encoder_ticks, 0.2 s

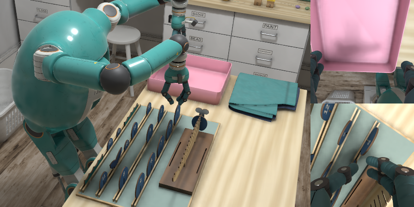R joints 114 50 -76 98 102 -89 39, 479 -60 143, 2 2 -100, 83 55 3, 13, tips 0 -15 145, 12 14 147, -12 15 147. L joints 77 85 -28 124 -72 109 -28, 373 287 190, 1 0 -100, 0 -100 0, 126, tips 0 75 145, 12 -74 147, -12 -74 147. Torso joints 439. Base. Camera 830 -1384 1062, -25 78 -57, 94 33 4
3345,2616,1186,3161,3212,1030,2497,13,0,-15,145,12,14,147,-12,15,147,2929,3015,1725,3456,1234,3292,1730,126,0,75,145,12,-74,147,-12,-74,147,439,0,0,2048

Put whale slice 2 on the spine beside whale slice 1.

3347,2612,1174,3220,3214,1046,2744,13,0,-15,145,12,14,147,-12,15,146,2928,3015,1725,3456,1234,3291,1730,126,0,75,145,12,-74,147,-12,-74,147,439,0,0,2048
